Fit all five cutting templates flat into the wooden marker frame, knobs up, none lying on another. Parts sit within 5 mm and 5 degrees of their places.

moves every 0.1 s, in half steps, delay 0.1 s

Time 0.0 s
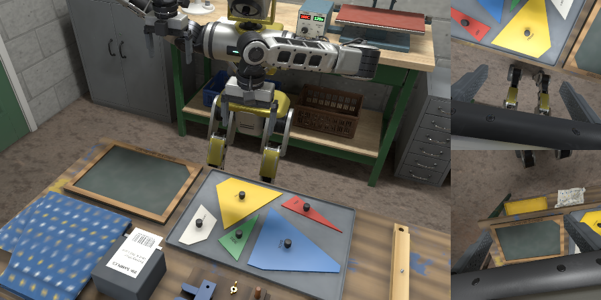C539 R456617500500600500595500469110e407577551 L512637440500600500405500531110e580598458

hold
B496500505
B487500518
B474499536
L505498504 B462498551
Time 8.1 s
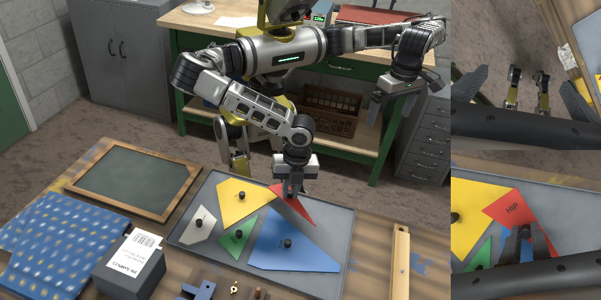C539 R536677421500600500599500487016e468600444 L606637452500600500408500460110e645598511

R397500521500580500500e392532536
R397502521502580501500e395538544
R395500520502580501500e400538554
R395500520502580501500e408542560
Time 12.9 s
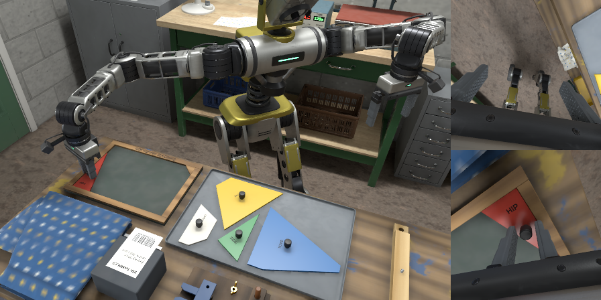C539 R395687448500600500424500565028e416633517 L606637452500600500408500460110e645598511

R502492501
R504478498
R512460492501496498500
R531452482501490498500
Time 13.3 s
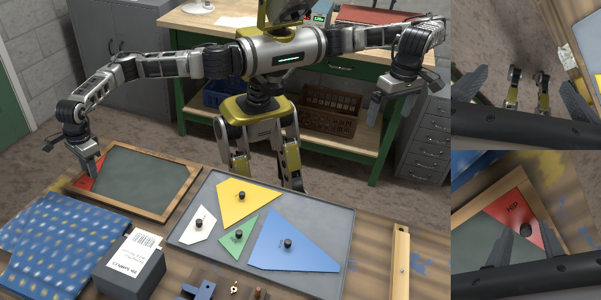C539 R396683448500600500424500565040e415632517 L606637452500600500408500460110e645598511

R556458469500482500500
R578472459500476500500e499500470
R590488451500472500500e500502457
R596498448500472500500
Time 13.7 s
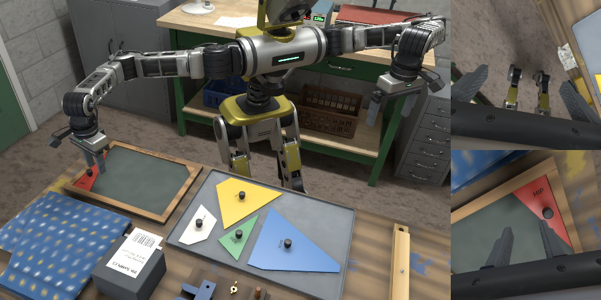C539 R409676441500600500415500553040e415631511 L606636452500600500408500460110e645597511

R598500448500470500500
R598500448500470500500
R598500448501470498500
R598500448500470497500
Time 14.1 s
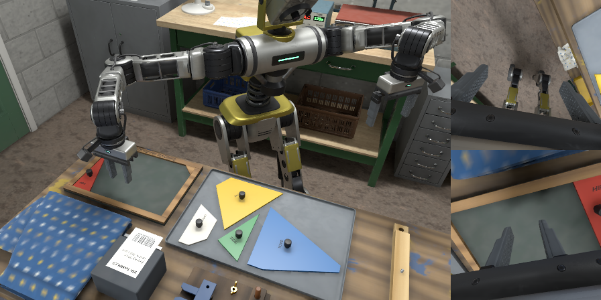C539 R430676429500600500406499533040e416628498 L606637452500600500408500460110e645598511

R597500447498470499500
R598500448500472500500
R598500448500472500500
R598500448498470499500
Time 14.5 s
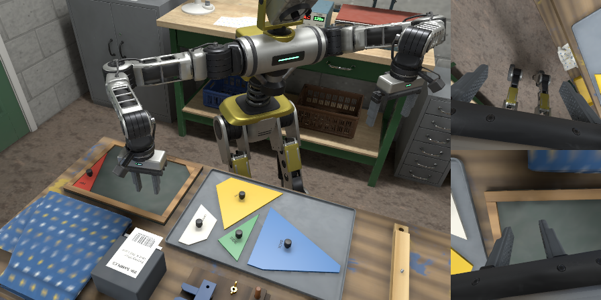C539 R451676418500600501401500512040e421624481 L606637452500600500408500460110e645597511

R597500447498470499500
R596504448500470500500
R590510451500472500500
R575512459498478499500e547490443 Le500502500
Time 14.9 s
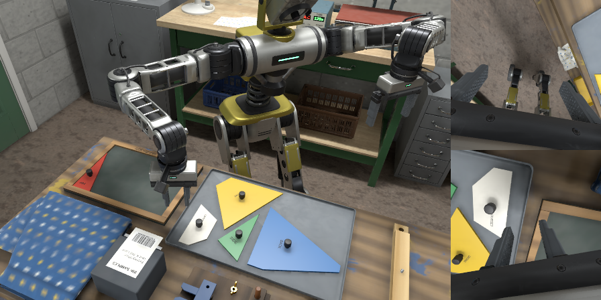C539 R472676407500600501401500490040e432622464 L606637452500600500408500460110e645597511

R549512474498486499500
R526508485498492499500
R511506494
hold
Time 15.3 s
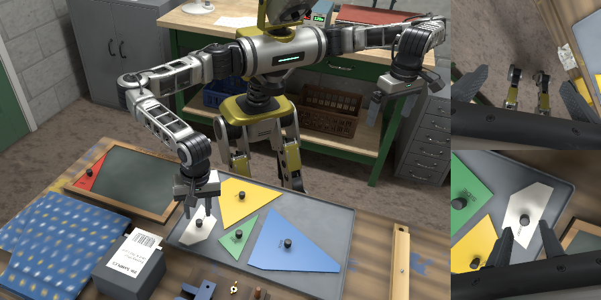C539 R481678402500600500402500481040e436621459 L606637452500600500408500460110e645598511

R499500502500500500500
R499500502
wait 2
R500512500
R500526500
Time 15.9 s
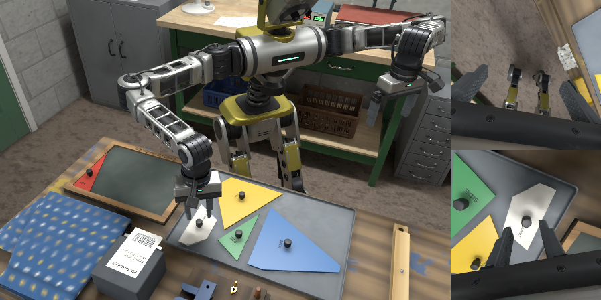C539 R481679402500600500402500480040e437622459 L606637452500600500408500460110e645598511

R499534502
R500534500
R500528500
R500518500
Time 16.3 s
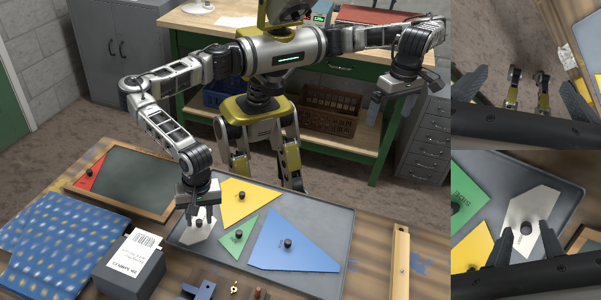C539 R481686402500600500402500480040e437623459 L606637452500600500408500460110e645598511

hold
hold
R500500500500500500468
hold
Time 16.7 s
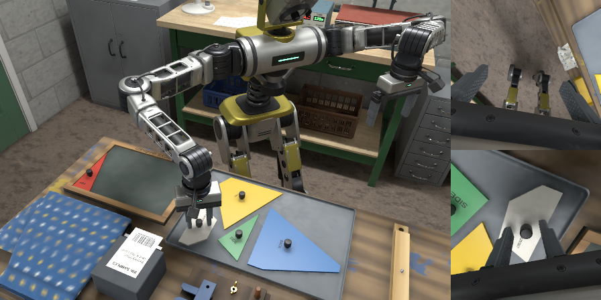C539 R481687402500600500402500480022e437624459 L606637452500600500408500460110e645598511

hold
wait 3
R500492500
R500482500
R498466506500496500500
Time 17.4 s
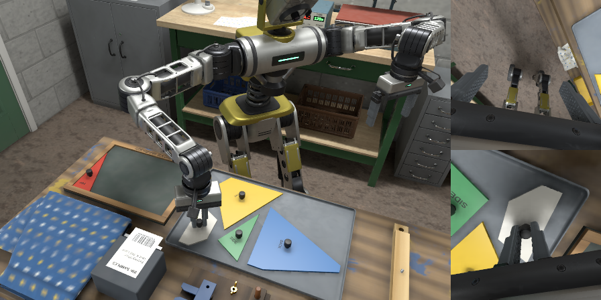C539 R481687402500600500402500480016e437623459 L606637452500600500408500460110e645598511

R493456515500488500500
R484458534500472500500
R474470554500454500500
R465484570500440500500
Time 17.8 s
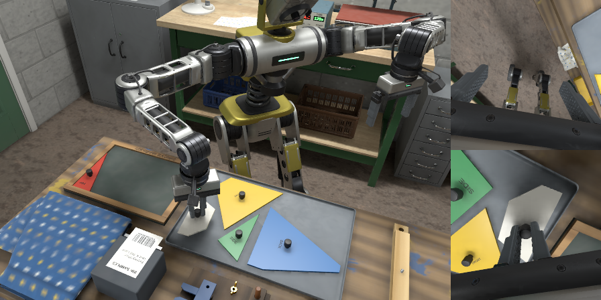C539 R479678407500600500406500466016e431622465 L606637452500600500408500460110e645598511

R462494581502432501500
R459500584502428501500
R459500584503428500500
R459500586503428500500e465516586
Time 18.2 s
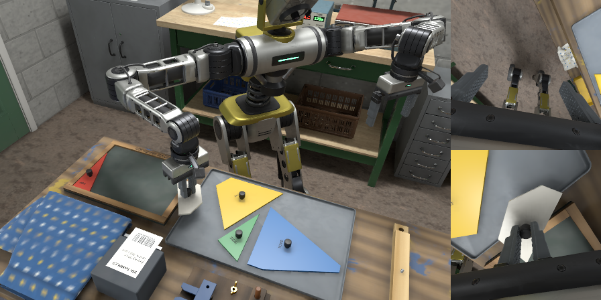C539 R470677424500600499434499425016e422625481 L606637452500600500408500460110e645598511

R460500585501428498500e469522590
R460502585501428498500e475522592
R459502584503430500500e482520593
R461506578502434501500e489516591
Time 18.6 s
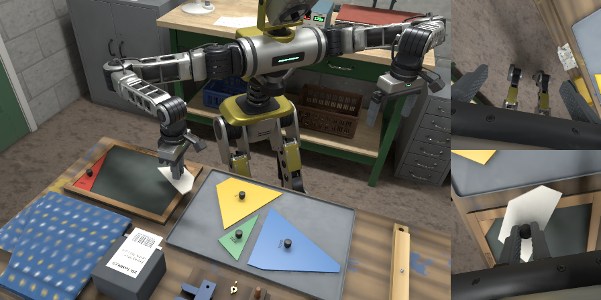C539 R462677442500600500481500402016e416629501 L606637452500600500408500460110e645598511

R469514566500442500500e496512584
R479524545500460500500e500508561
R486530525503478500500e501504533
R494526510
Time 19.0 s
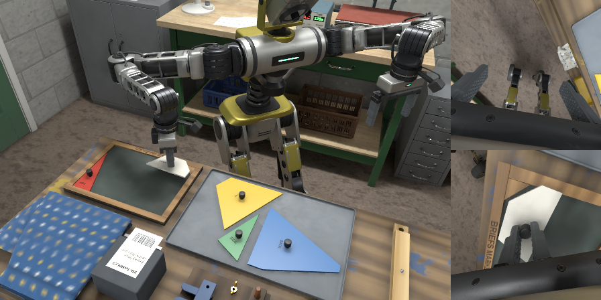C539 R456680454500600500515500401016e415631513 L606636452500600500408500460110e645598511

R497518503500498500500
hold
hold
hold
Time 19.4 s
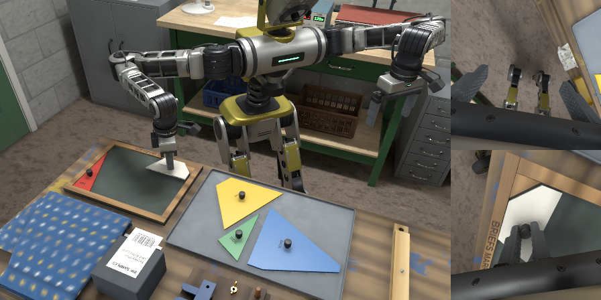C539 R455684455500600501520501402016e415631515 L606637452500600500408500460110e645598511

R500508500
R502516501
R503514503499500502500
R506506502
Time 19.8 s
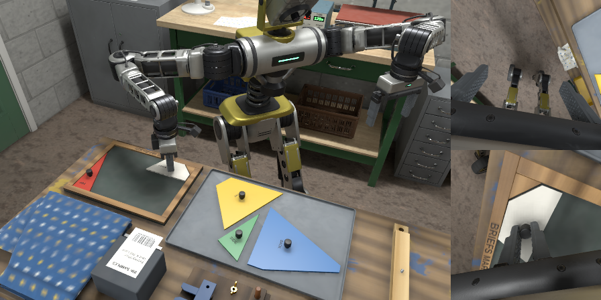C539 R456686456500600500519500402016e415630515 L606637452500600500408500460110e645598511

R504502501
R502504501
R502504501
hold
hold
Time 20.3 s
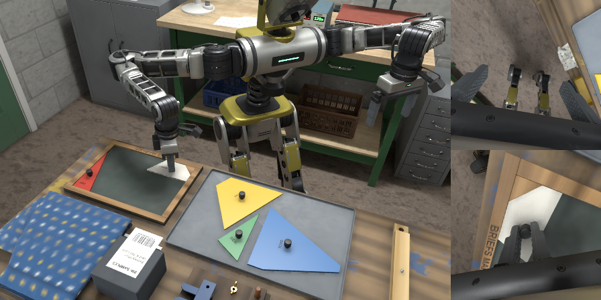C539 R456686456499600500520500402016e415630515 L606637452500600500408500460110e645598511

R500500500
hold
hold
hold
R500500500500500500512
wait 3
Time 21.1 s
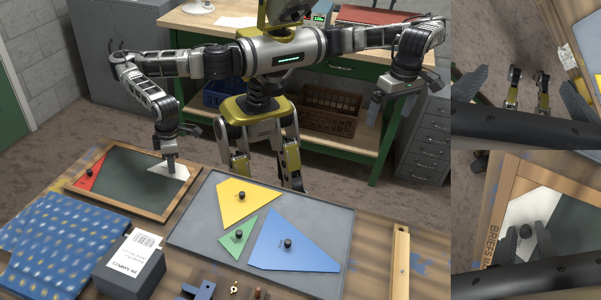C539 R456686456499600500520500402028e415630515 L606637452500600500408500460110e645598511

R500498500500500500512
R502492501
R504480498
R511462491
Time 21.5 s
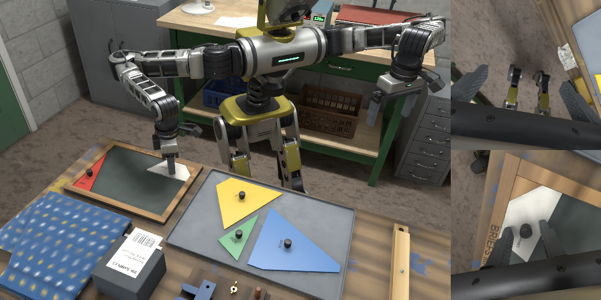C539 R456685456499600500520500402040e415630515 L606637452500600500408500460110e645598511

R526452480500498500500
R547458461500496500500
R564472445501496498500
R575486435501494498500
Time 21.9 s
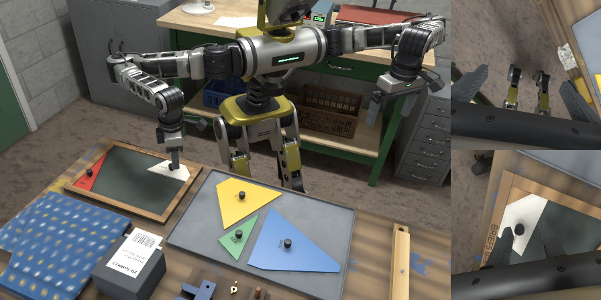C539 R463676450499600500522500402040e416628500 L606636452500600500408500460110e645598511

R582496431500494500500
R583500429500494500500
R583500429498494499500
R583500429498494499500
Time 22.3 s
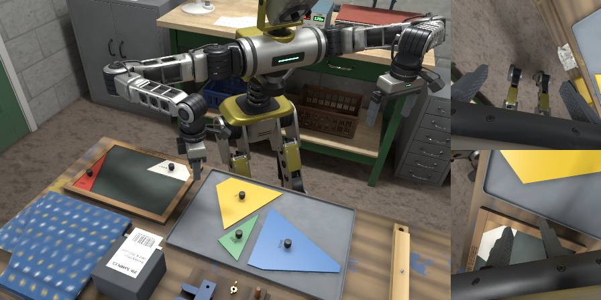C539 R478675437499600501525501403040e422625481 L606637452500600500408500460110e645598511

R583500429498494499500e565482408
R583500429498494499500e571482416
R583500429497494500500e575484423
R583500429499494502500e579486431
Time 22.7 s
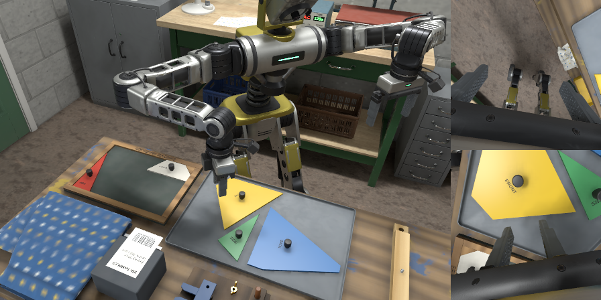C539 R496675422500600501529501404040e435621460 L606637452500600500408500460110e645598511

R583500429498494499500
R580500429498494499500
R582500428498494499500
R582500428498492499500
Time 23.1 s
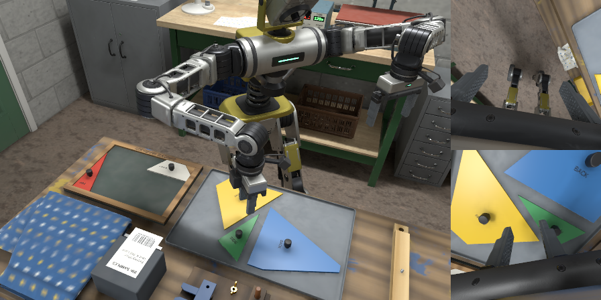C539 R516675405500600500534500406040e459619443 L606636452500600500408500460110e645598511

R579504431498492499500
R573510434498494499500
R561514445497496500500
R541514462
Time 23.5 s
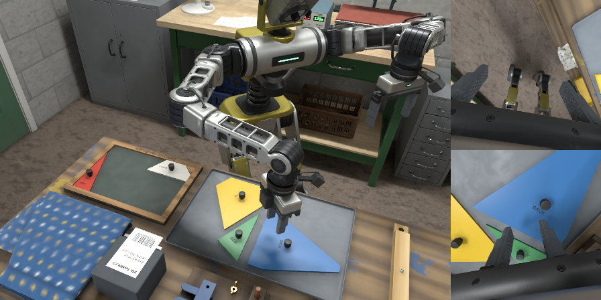C539 R533677391500600501538501408040e480621437 L606637452500600500408500460110e645598511

R521510479497498500500
hold
R500502497500500500500
R498500499
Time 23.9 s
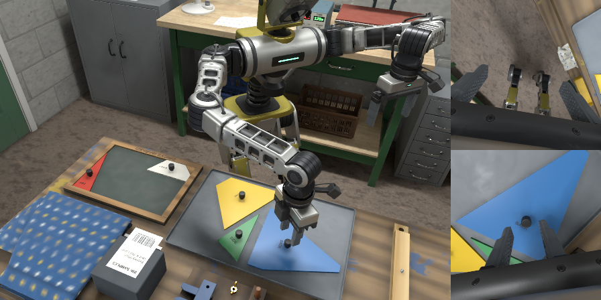C539 R537679387500600500539500408040e485621437 L606637452500600500408500460110e645598511

hold
R498504499
R498518499
R500532500
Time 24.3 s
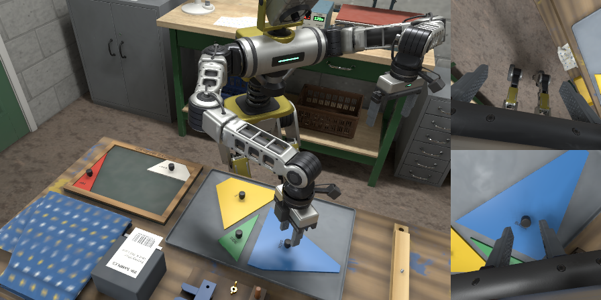C539 R537679387500600500539500408040e485622437 L606637452500600500408500460110e645598511

R500538500
R500534500
R500522500
R500512500
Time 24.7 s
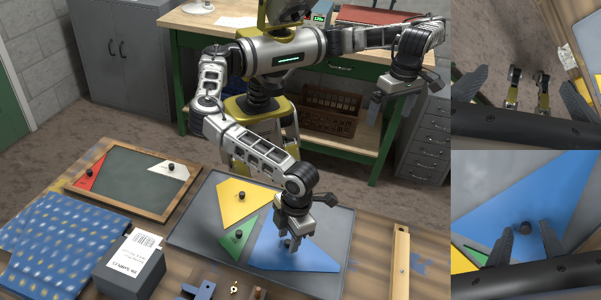C539 R537686387500600500539500408040e485625437 L606637452500600500408500460110e645598511

hold
R500502500
R500500500500500500468
hold
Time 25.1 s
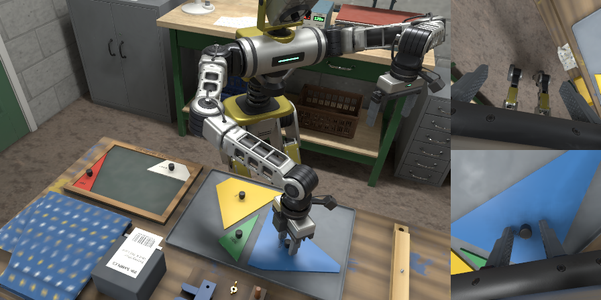C539 R537687387500600500539500408040e485626437 L606637452500600500408500460110e645598511

hold
hold
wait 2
R500490500
R499480502
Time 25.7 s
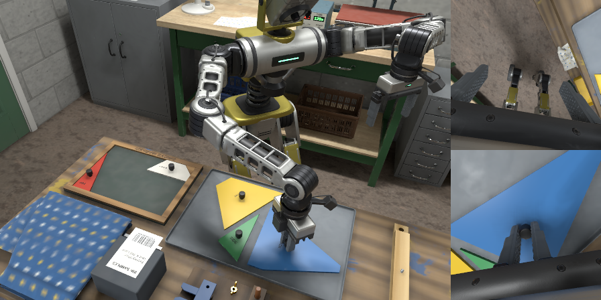C539 R537687387500600500539500408017e485625437 L606637452500600500408500460110e645598511

R493462505500504500500
R484452510500508500500
R461454524500516500500
R437468538500522500500
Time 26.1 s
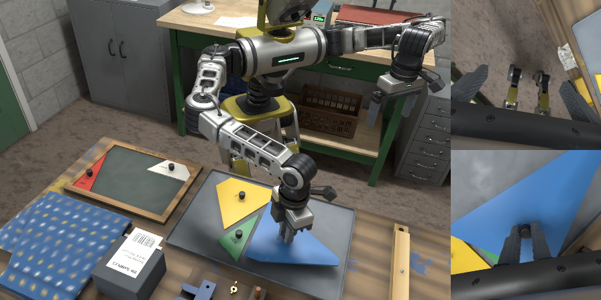C539 R533678390500600500533500406017e479621437 L606637452500600500408500460110e645598511

R418484548501530498500
R410496554501534498500e393494534
R406500559502536501500e397494543
R406500559502536501500e401500549
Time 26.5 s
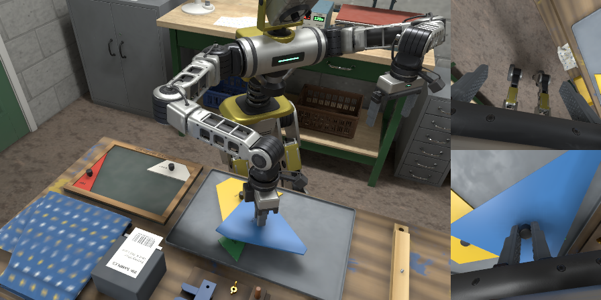C539 R515676401500600499511499401017e457620444 L606637452500600500408500460110e645598511

R405500558500536500500e405506558
R405500558500536500500e409506564
R406500556502534501500
R406500556502534501500
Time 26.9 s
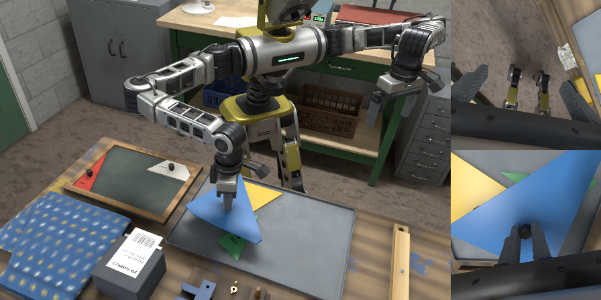C539 R495676413500600499485499401017e438621458 L606636452500600500408500460110e645598511

R408500557501536498500
R408498557500536500500
R406498556500536500500
R406500556500534500500e451518598
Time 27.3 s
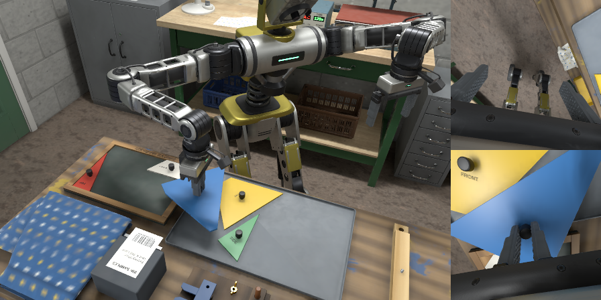C539 R477676423500600499462499407017e427623471 L606637452500600500408500460110e645598511

R408500557500534500500e459522602
R408500557500534500500e469522600
R409500556500536500500e477520599
R408500557500536500500e484520603
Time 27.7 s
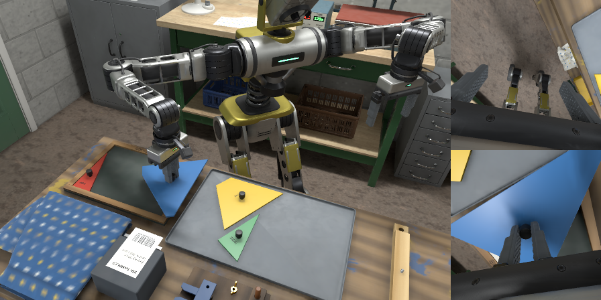C539 R455677437500600498437499422017e416628499 L606637452500600500408500460110e645598511

R406498556500534500500e494520595
R406498556501534498500e501518591
R409500556500536500500e506516587
R409500556500534500500
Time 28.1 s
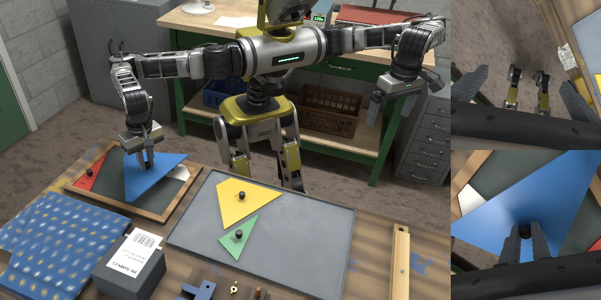C539 R435677449501600498419499441017e416632519 L606637452500600500408500460110e645598511

R414504553500532500500
R424512545500528500500
R446524532500520500500e511510536
R469530521500512500500
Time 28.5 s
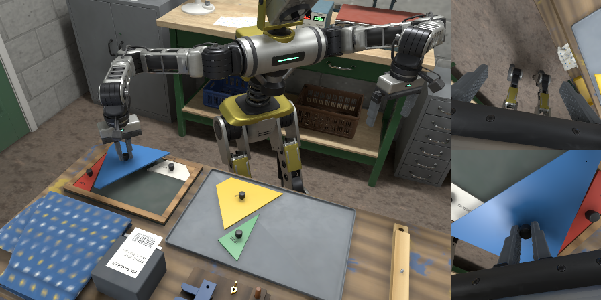C539 R420678458501600497409500458017e418633530 L606637452500600500408500460110e645598511

R488526508
R496516502502502501500
R500508500
R501502498
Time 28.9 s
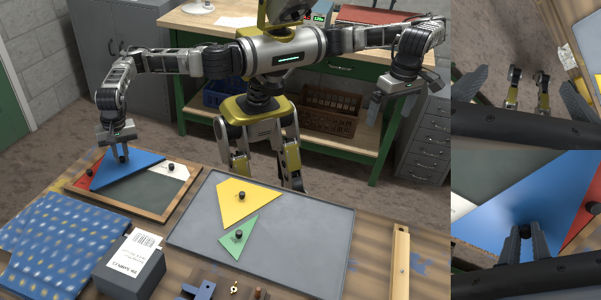C539 R418683460500600498408500461017e419635533 L606637452500600500408500460110e645598511

hold
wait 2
R500504500
R500508500
R499508504
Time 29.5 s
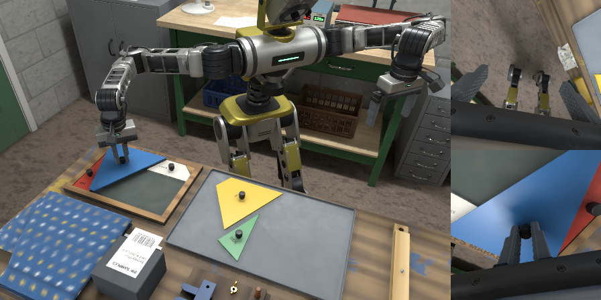C539 R418684460500600498408500461017e419634533 L606637452500600500408500460110e645598511

R496502507
R498500506
hold
R500502503503500500500
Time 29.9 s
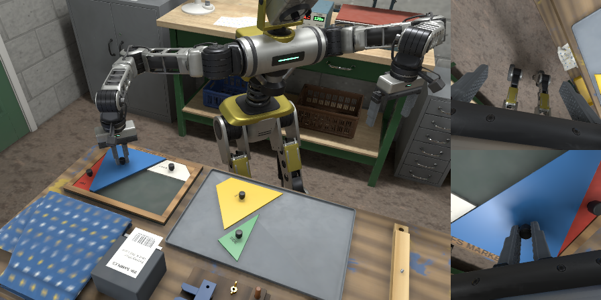C539 R417685460500600498408499461017e419634534 L606637452500600500408500460110e645598511

R502504501506500500500
R502508501
R502510501
R502506501
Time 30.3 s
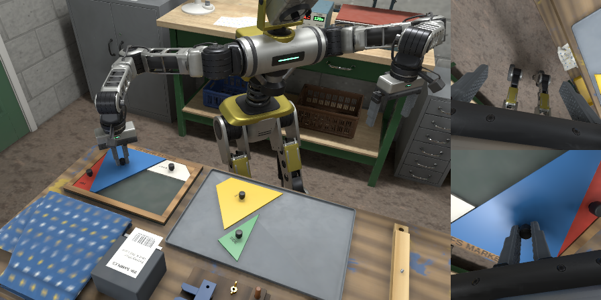C539 R417686460500600500408500461017e419634532 L606637452500600500408500460110e645598511

R502502501
hold
hold
R500500500500500500500
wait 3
R500500500500500500511
hold
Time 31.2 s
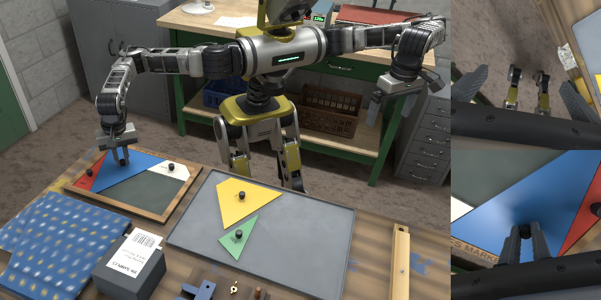C539 R417687460500600500408500461028e419634532 L606637452500600500408500460110e645598511

hold
hold
R500496500500500500512
R500490500
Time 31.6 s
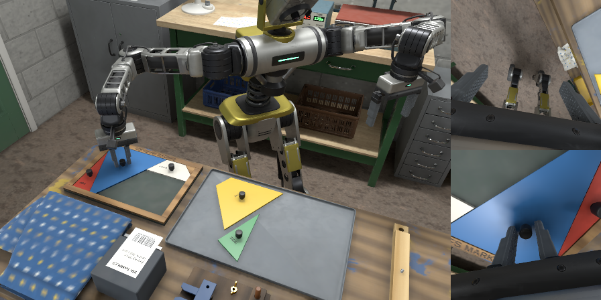C539 R417687460500600500408500461040e419634532 L606637452500600500408500460110e645598511

R504478498
R514460491500496500500
R530450478500492500500
R554458459503486500500
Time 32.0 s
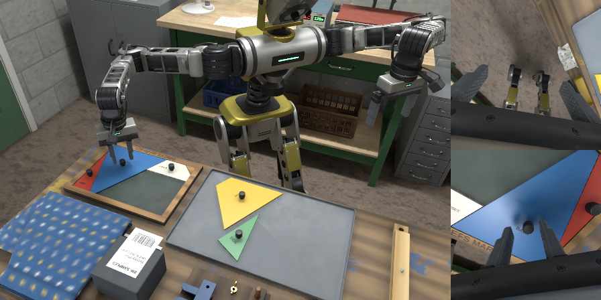C539 R420679458500600500409500458040e418632530 L606637452500600500408500460110e645598511

R574474445503480500500e484476433
R585488436500478500500e487478420
R589496434498476499500
R590500433500476500500
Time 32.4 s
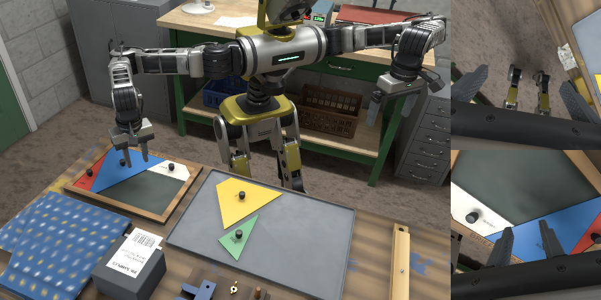C539 R435675447500600501415500447040e415628518 L606637452500600500408500460110e645597511

R590502433500476500500
R592500431498476499500
R590500433498476499500
R590500433498476499500
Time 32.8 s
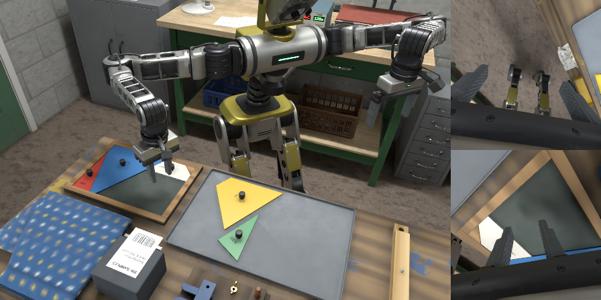C539 R457675431500600501428500431040e418625491 L606637452500600500408500460110e645597511

R590500433498474499500
R590500433500474500500
R590500433500476500500
R590500433498476499500
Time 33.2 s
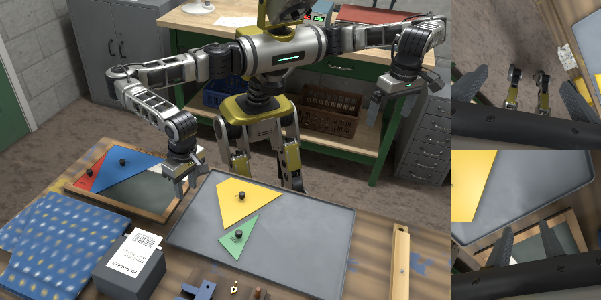C539 R474675418500600501440501420040e425623474 L606637452500600500408500460110e645597511

R590500433497476500500
R589500432497476500500e577492421 Le499500502
R588502433498476499500
R582506436498478499500
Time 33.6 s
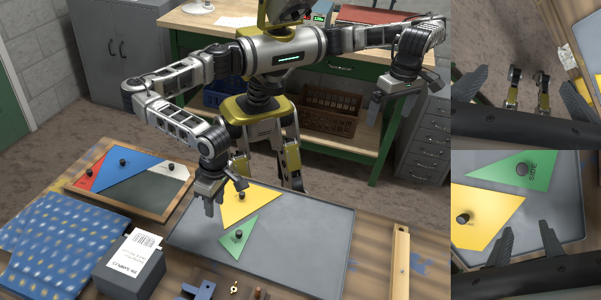C539 R493676404500600500456500410040e439622456 L606637452500600500408500460110e645597511

R572514448500482500500
R547514464499488502500
R524510481497492500500
R508506494
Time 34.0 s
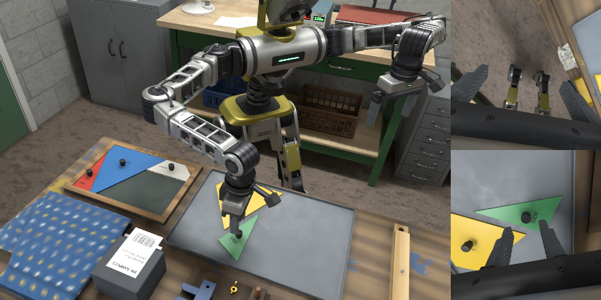C539 R507678394500600500467500406040e456623445 L606637452500600500408500460110e645597511

R501502498
hold
hold
R500514500
R500530500
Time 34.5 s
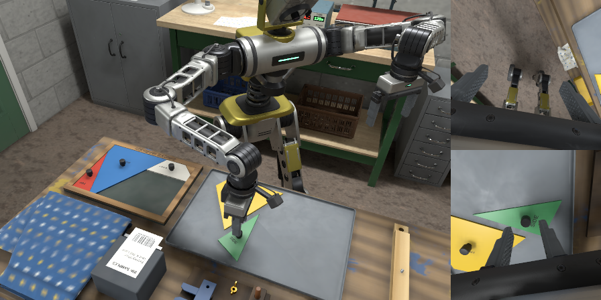C539 R507678394500600500467500405040e456623445 L606637452500600500408500460110e645597511

R500538500
R500534500
R500526500
R500516500
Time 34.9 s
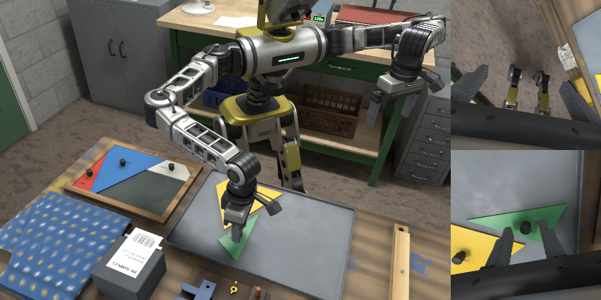C539 R507686394500600500467500406040e456626445 L606637452500600500408500460110e645597511

R500508500
hold
hold
R500500500501500498468
